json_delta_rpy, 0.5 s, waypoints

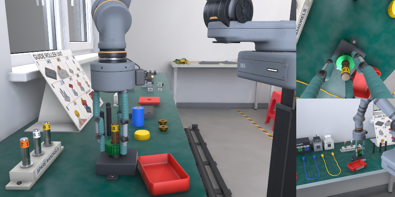R 541 70 839, -1 0 -100, -50 -86 0, 48. Base. Camera 589 671 1082, -20 -96 -21, -98 21 0

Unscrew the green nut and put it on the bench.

{"arm": {"position": {"x": -1.0, "y": 0.2, "z": 0.0}, "rotation": {"roll": 0.0, "pitch": -0.1, "yaw": -0.1}, "grip": 0.49}}
